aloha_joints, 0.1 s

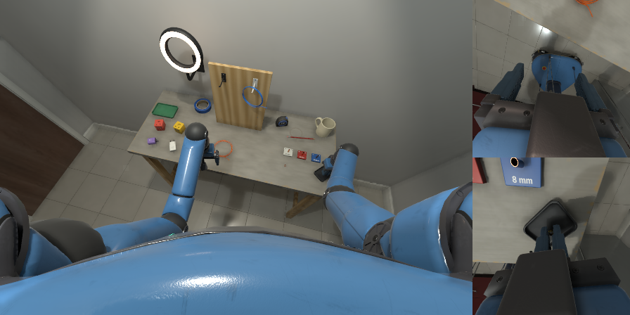R joints 34 25 48 0 -73 -34, 480 -482 32, 0 0 -100, 0 -100 0, 9. L joints -12 8 102 0 -110 12, 470 134 190, 0 0 -100, 0 -100 0, 94. Torso joints 831. Base. Camera 94 0 938, 47 0 -88, -1 -100 0
[-0.207, 0.138, 1.776, 0.000, -1.915, 0.207, 1.00, 0.589, 0.438, 0.840, 0.003, -1.279, -0.590, 0.10, 0.831, 0.000, 0.000, 0.000]

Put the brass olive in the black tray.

[-0.207, 0.139, 1.775, 0.000, -1.915, 0.207, 1.00, 0.588, 0.446, 0.822, 0.003, -1.269, -0.589, 0.00, 0.831, 0.000, 0.000, 0.000]
